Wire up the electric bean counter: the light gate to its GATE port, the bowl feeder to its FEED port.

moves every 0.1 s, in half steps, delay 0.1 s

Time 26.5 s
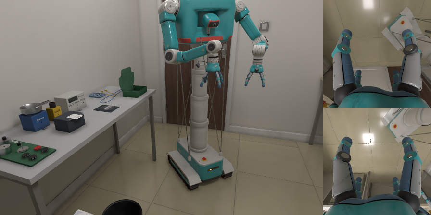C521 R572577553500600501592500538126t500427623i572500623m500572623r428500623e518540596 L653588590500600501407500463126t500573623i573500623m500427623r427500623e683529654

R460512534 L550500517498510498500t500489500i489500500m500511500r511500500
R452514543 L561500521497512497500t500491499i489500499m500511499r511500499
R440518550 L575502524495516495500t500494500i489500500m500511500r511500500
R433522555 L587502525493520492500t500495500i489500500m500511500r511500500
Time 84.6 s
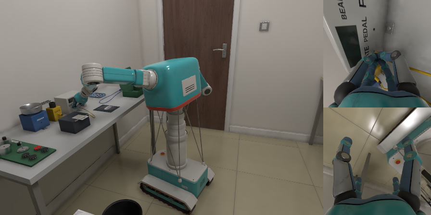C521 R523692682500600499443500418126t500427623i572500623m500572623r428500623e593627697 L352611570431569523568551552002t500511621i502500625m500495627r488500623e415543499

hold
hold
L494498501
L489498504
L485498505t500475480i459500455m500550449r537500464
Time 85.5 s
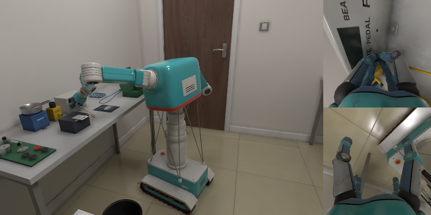C521 R523692681500600499443500418126t500427623i572500623m500572623r428500623e593627697 L349611571431569522568551552002t500510621i502500624m500495627r488500623e413543500

hold
L491498502
L498498500
L500498498
L502498498
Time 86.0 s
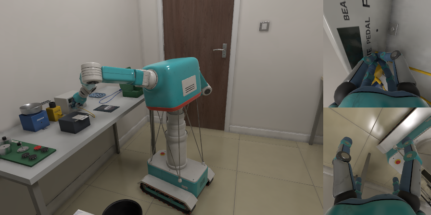C521 R523692682500600499443500418126t500427623i572500623m500572623r428500623e593627697 L350611571431569523568551552002t500510621i502500624m500495627r488500623e414543500

L504498499t500470473i456500441m500554433r542500452
Lt500474479i458500453m500551446r539500462
Lt500475480i459500455m500550449r538500464
Lt500473476i457500447m500553440r540500457
Lt500472475i457500445m500553437r541500455
Lt500479484i466500464m500544458r533500470
Lt500498496i490500487m500523480r511500491
Lt500512501i519500498m500496493r491500499
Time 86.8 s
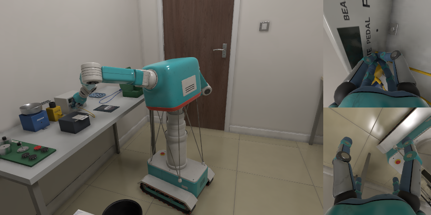C521 R523692682500600499443500418126t500427623i572500623m500572623r428500623e593627697 L350611571431568523568552552002t500510621i502500624m500495627r488500623e414543500

Lt500514503i522500500m500481496r487500501
L504496499t500515504r485500502
Lt500508502r488500502
Lt500502500r496500500
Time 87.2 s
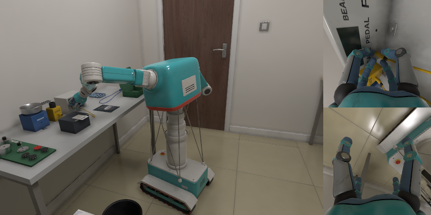C521 R523692682500600499443500418126t500427623i572500623m500572623r428500623e593627697 L350611571431569523568551552030t500525623i520500623m500481623r476500623e414543500

Lt500499500i506500501r501500500
Lt500498500i506500501
Li506500501m500498500
L500494500i507500501
L502490500i507500502
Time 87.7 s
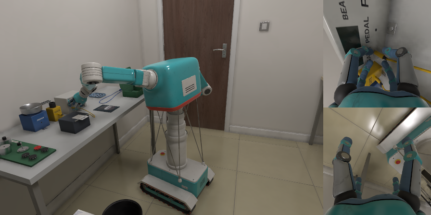C521 R523692682500600499443500418126t500427623i572500623m500572623r428500623e593627697 L350611571431569523568551552034t500524623i522500622m500477623r476500623e414543500

L507480497i507500502
L515468497
L526458502
L534454514i498500500
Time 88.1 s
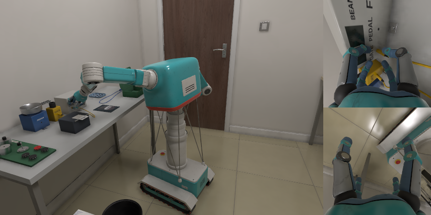C521 R523692682500600499443500418126t500427623i572500623m500572623r428500623e593626697 L352607571431569523568551552035t500524623i527500624m500475623r476500623e416542498

L539464545500502500500i496500499
L541478576500508500500
L537488592498526500500
L535494594498542498500
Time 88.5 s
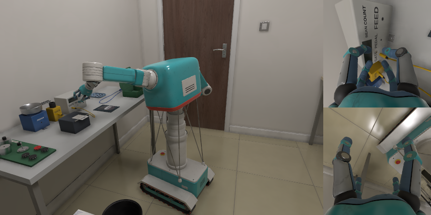C521 R523692682500600499443500418126t500427623i572500623m500572623r428500623e592626697 L360600580432569525570551550035t500524623i525500623m500475623r476500623e414541501

L532496587498550498500
L527496582498554498500e480492528
L522496576498556498500e481488531
L521498574498556498500
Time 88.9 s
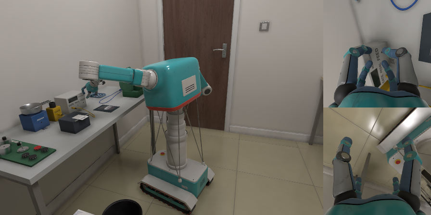C521 R523692682500600499443500418126t500427623i572500623m500572623r428500623e593626697 L367599600446570546584551522035t500524623i525500623m500475623r476500623e408540508

L519498572498554500500
L516498569498554500500
L513498570498554500500
L513496572498554500500
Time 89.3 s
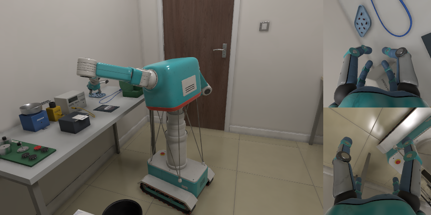C521 R523692682500600499443500418126t500427623i572500623m500572623r428500623e593626697 L372600617470572563586549485035t500524623i525500623m500475623r476500623e403538516

L513496574496554499500
L514498579496556501500
L517500583498556502500
L522500589498554500500
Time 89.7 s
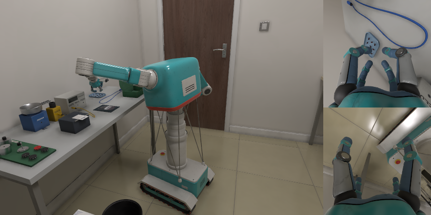C521 R523692682500600499443500418126t500427623i572500623m500572623r428500623e593626697 L375599633497574568573548451035t500524623i525500623m500475623r476500623e396541530

L527500594498548500500e474534601
L531502601500540502500e483528607
L535502602500524502500e492522603
L536504600e502512597
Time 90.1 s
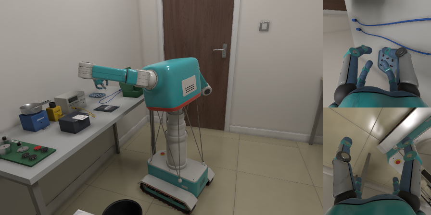C521 R523692682500600499443500418126t500427623i572500623m500572623r428500623e593626697 L382600657523574563549547427035t500524623i525500623m500475623r476500623e390550558

L536504596e509502590
L536504590e514506585
L532504581e518504576
L530502570
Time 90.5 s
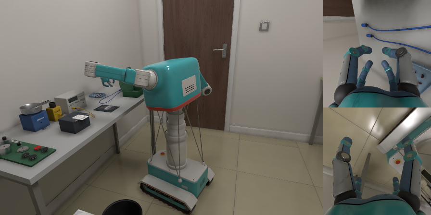C521 R523692682500600499443500418126t500427623i572500623m500572623r428500623e593626697 L390602678524575562548547426035t500524623i525500623m500475623r476500623e393551577

L526502559
L522504548
L517500536
L512498527
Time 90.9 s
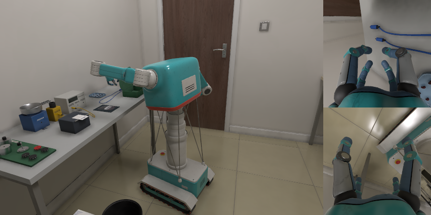C521 R523692682500600499443500418126t500427623i572500623m500572623r428500623e592626697 L394603689523575562548547426035t500524623i525500623m500475623r476500623e396552586

L507498514
hold
hold
hold
hold
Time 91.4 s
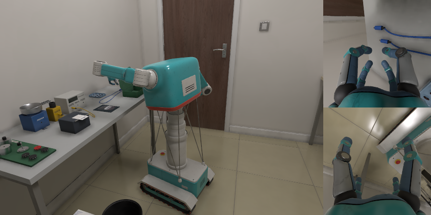C521 R523692682500600499443500418126t500427623i572500623m500572623r428500623e592626697 L396603693523574563548547426035t500524623i525500623m500475623r476500623e397553589

L509512506
L515528516
L518540520
L520542523
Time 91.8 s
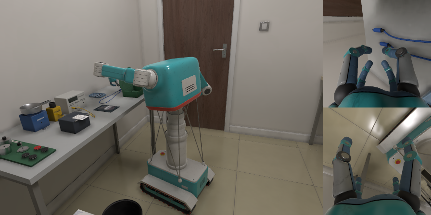C521 R523692682500600499443500418126t500427623i572500623m500572623r428500623e592626697 L398608695523575562548547426035t500524623i525500623m500475623r476500623e398555591

L517542518e510524519
L514536513e509518516
L508526508e506516510
L505516505e505512507
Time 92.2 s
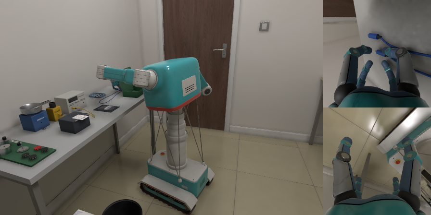C521 R523692682500600499443500418126t500427623i572500623m500572623r428500623e593627697 L401617699523575563548547426035t500524623i525500623m500475623r476500623e401561596

L502508502e503504503
Le502502502
hold
hold
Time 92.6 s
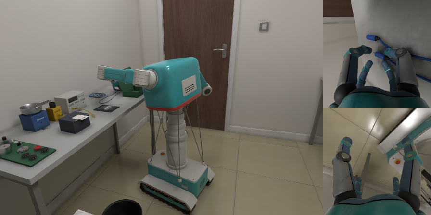C521 R523692682500600499443500418126t500427623i572500623m500572623r428500623e593626697 L401619700523574563548547426035t500524623i525500623m500475623r476500623e401562597

L502500498t500496500i496500500m500504500r504500500
L502502500t500495500i495500500m500505500r505500500
L500504500t500495500
L500504500t500495500i495500500m500505500r505500500
L502504498t500496500i495500500m500505500r504500500
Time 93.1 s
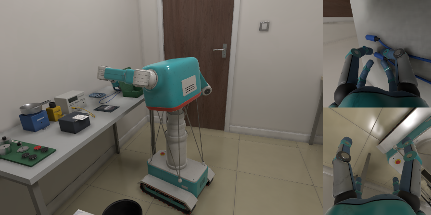C521 R523692682500600499443500418126t500427623i572500623m500572623r428500623e593627697 L401619700523574563548547426025t500518623i520500623m500479623r481500623e401562597

L502504498t500496500i495500500m500505500r504500500
L502504500t500502500i495500500m500505500r498500500
L502504500i495500500m500505500r498500500
L502504500500500498500i495500500m500505500
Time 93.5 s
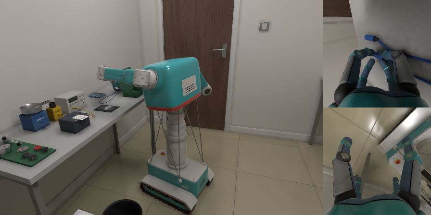C521 R523692681500600499443500418126t500427623i572500623m500572623r428500623e593626697 L401620699523574563548548426018t500515623i516500623m500484623r483500623e401563597

Li495500500m500505500
L502502498500500500500i494500500m500506500
Li494500500m500506500
Li494500499m500506499
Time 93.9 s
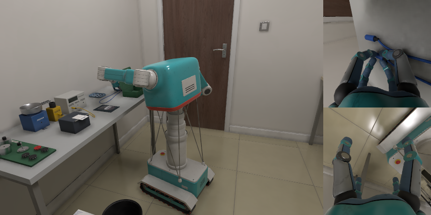C521 R523692682500600499443500418126t500427623i572500623m500572623r428500623e592627697 L401620700523574563548548427013t500516622i510500624m500489624r483500622e401563597

Li494500499m500506499
Lt500487494i478500485m500522485r519500490
Lt500474482i463500463m500537463r536500472
Lt500466470i459500442m500543441r543500454
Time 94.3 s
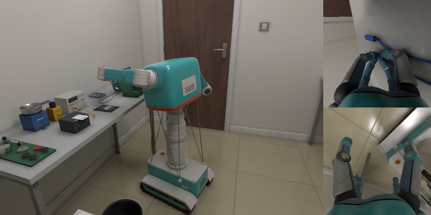C521 R523692682500600499443500418126t500427623i572500623m500572623r428500623e593627697 L401620700523574563548548427009t500515622i506500624m500493624r484500622e401563597

Lt500470473i461500446m500541444r541500456
Lt500471473r541500455
L500502498
L498490498
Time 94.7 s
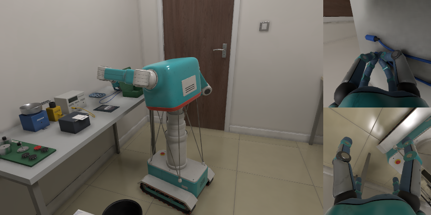C521 R523692682500600499443500418126t500427623i572500623m500572623r428500623e593627697 L401620700523574564548548427003t500511620i503500621m500495622r485500621e401563597

L496474499
L494454499t500473476i463500453m500539451r540500459
L491436494t500478482i466500463m500536461r536500468
L486420487t500480485i468500468m500534466r534500473
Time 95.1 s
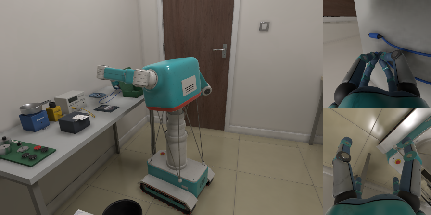C521 R523692682500600499443500418126t500427623i572500623m500572623r428500623e593627697 L400613699523574563548548426002t500511620i503500621m500495622r485500621e400558595

L484408478r534500472e493444476
L485404466i468500467
L482406453
L477420436
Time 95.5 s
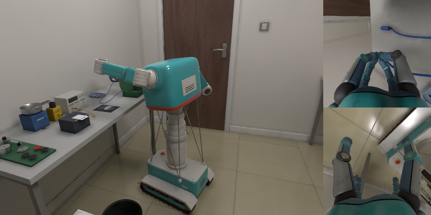C521 R523692682500600499443500418126t500427623i572500623m500572623r428500623e592626697 L397596695523574563548548426003t500511620i503500621m500495622r485500621e399549591

L472434420
L473446408e480468412
L472458402e486470405
L473468400e490480406
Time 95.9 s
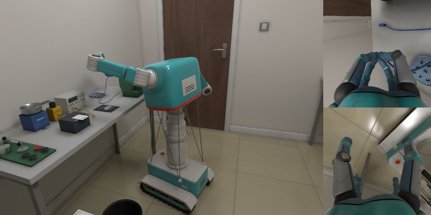C521 R523692681500600499443500418126t500427623i572500623m500572623r428500623e592626697 L391582678523574563548548427003t500511620i503500621m500495622r485500621e394541574

L473474400500498500500
L471478398500488500500
L472480396500478500500
L473482396500470500500e521478396
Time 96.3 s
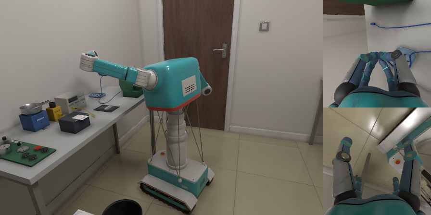C521 R523692682500600499443500418126t500427623i572500623m500572623r428500623e593627697 L385576656520574564551548429003t500511620i503500621m500495622r485500621e393537552

L471484398498466500500e530478398
L471482398500462500500e536484401
L471484398500458500500e541490405
L471484398500456500500
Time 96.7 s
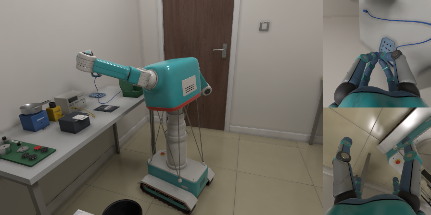C521 R523692682500600499443500418126t500427623i572500623m500572623r428500623e592626697 L377572631500574568570548447003t500511620i503500621m500495622r485500621e401533524

L469486399500456500500
L467488399500454500500
L469488399500452500500
L469488399500452500500
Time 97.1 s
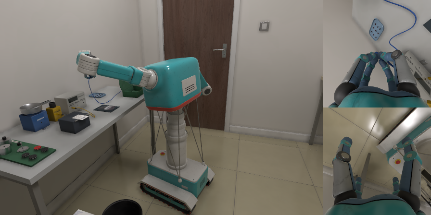C521 R523692682500600499443500418126t500427623i572500623m500572623r428500623e592627697 L369570608477574564584548474003t500511620i503500621m500495622r485500621e411535506

L467488399500452500500
L466490401500452500500
L466492401500454500500
L464494400500456498500
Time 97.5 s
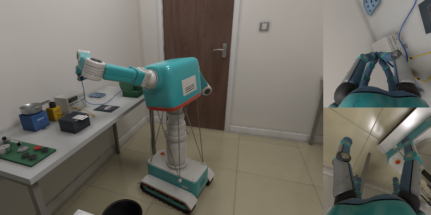C521 R523692682500600499443500418126t500427623i572500623m500572623r428500623e592627697 L362568589458573553588548502003t500511620i503500621m500495622r485500621e419538497

L466494401500458498500
L466494401498460500500
L465494398498464500500e530520476
L465494398500470500500e527524477
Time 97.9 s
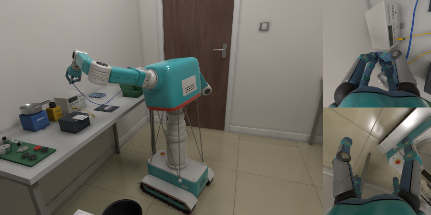C521 R523692682500600499443500418126t500427623i572500623m500572623r428500623e593627697 L353567563443574535582548533003t500511620i503500621m500495622r485500621e429543489

L465494398500476500500
L465496398
L465496398
L464496400500500502500
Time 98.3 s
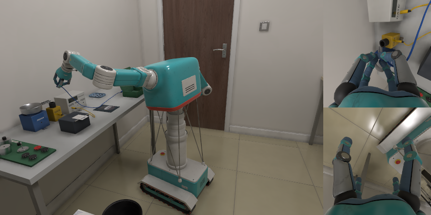C521 R523692682500600499443500418126t500427623i572500623m500572623r428500623e593626697 L345567541439574527577547544003t500511620i503500621m500495622r485500621e435546485

L466496403
L469498409
L473498418e498508500
L476498429
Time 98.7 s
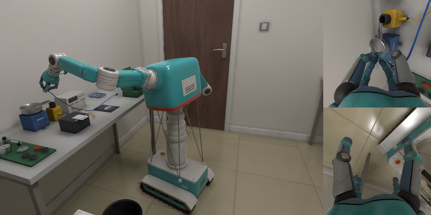C521 R523692682500600499443500418126t500427623i572500623m500572623r428500623e593627697 L338567522438574528576548544003t500511620i503500621m500495622r485500621e437547484

L478496440500498500500
L482496451
L487498464
L494498480
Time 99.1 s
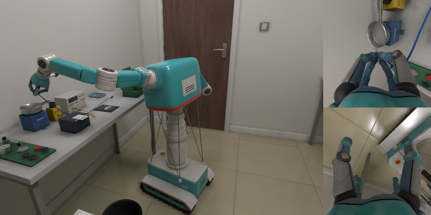C521 R523692682500600499443500418126t500427623i572500623m500572623r428500623e593627697 L333567509438574527576548544003t500511620i503500621m500495622r485500621e435547485

L499498494
hold
hold
L502512502
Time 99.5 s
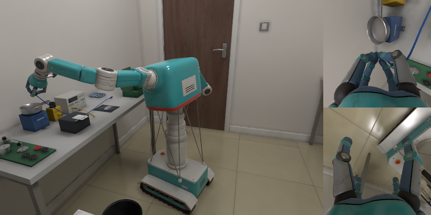C521 R523692682500600499443500418126t500427623i572500623m500572623r428500623e593627697 L333567506438574527576548544003t500511620i503500621m500495622r485500621e435547485

L505530505
L507546506500500502500
L507558508
L508574510502500502500e517518489
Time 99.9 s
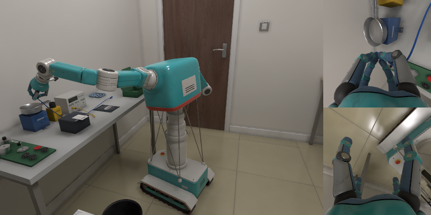C521 R523692682500600499443500418126t500427623i572500623m500572623r428500623e593627697 L333573507438573527576548544003t500511620i503500621m500495622r485500621e437548484

L509586514e514518491
L507586514502500502500e511510494
L507582514e505510497
L505572513502500502500e498506500
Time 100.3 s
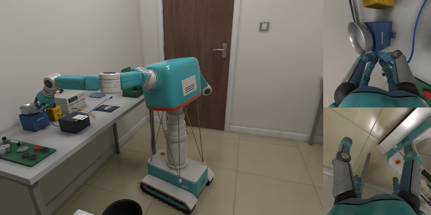C521 R523692681500600499443500418126t500427623i572500623m500572623r428500623e593627697 L335591510436572527575549545003t500511620i503500621m500495622r485500621e440551482

L502562511e493500503
L500552508e487498505
L498542510
L494528507
